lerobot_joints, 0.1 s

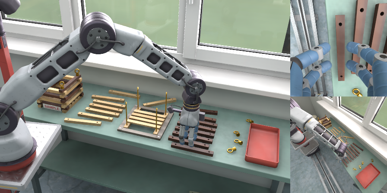R joints -18 48 81 0 51 -61, 942 199 777, 0 0 -100, 20 98 0, 26, tips 18 -21 147, 18 21 147, -18 21 147, -18 -21 147. Torso joints 296. Base. Camera 932 -828 1584, -13 85 -52, 99 16 0
{"j1.pos": -17.5, "j2.pos": 47.7, "j3.pos": 81.1, "j4.pos": 0.1, "j5.pos": 51.1, "j6.pos": -61.1, "grip.pos": 21, "thumb_x.pos": 18.4, "thumb_y.pos": -20.9, "thumb_z.pos": 146.9, "index_x.pos": 18.4, "index_y.pos": 21.0, "index_z.pos": 146.6, "middle_x.pos": -18.4, "middle_y.pos": 21.0, "middle_z.pos": 146.6, "ring_x.pos": -18.4, "ring_y.pos": -21.0, "ring_z.pos": 146.6, "t1.pos": 296.1, "forward.pos": 0.0, "left.pos": 0.0, "turn_left.pos": 0.0}

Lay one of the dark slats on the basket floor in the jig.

{"j1.pos": -17.7, "j2.pos": 49.3, "j3.pos": 81.6, "j4.pos": 0.2, "j5.pos": 49.0, "j6.pos": -60.9, "grip.pos": 20, "thumb_x.pos": 18.4, "thumb_y.pos": -20.9, "thumb_z.pos": 146.9, "index_x.pos": 18.4, "index_y.pos": 21.3, "index_z.pos": 146.8, "middle_x.pos": -18.4, "middle_y.pos": 21.3, "middle_z.pos": 146.8, "ring_x.pos": -18.4, "ring_y.pos": -21.3, "ring_z.pos": 146.8, "t1.pos": 296.0, "forward.pos": 0.2, "left.pos": 0.0, "turn_left.pos": 0.0}
